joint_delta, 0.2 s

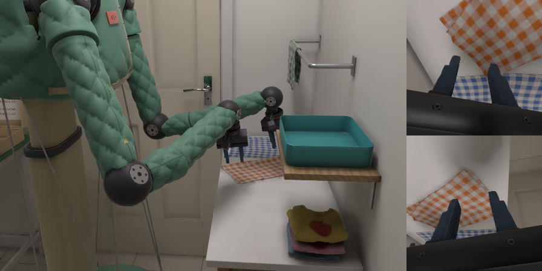R joints 26 32 -61 116 40 -80 -26, 553 8 889, 10 30 -95, -99 -2 -11, 41. L joints 11 -1 -8 100 -5 -100 72, 733 173 881, 21 8 -98, -89 44 -15, 41. Torso joints 914. Base. Camera 586 -1347 1477, -10 93 -34, 99 10 -2

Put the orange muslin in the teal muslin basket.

R515501493485530499458500 L484480547520515472537500 B500500500
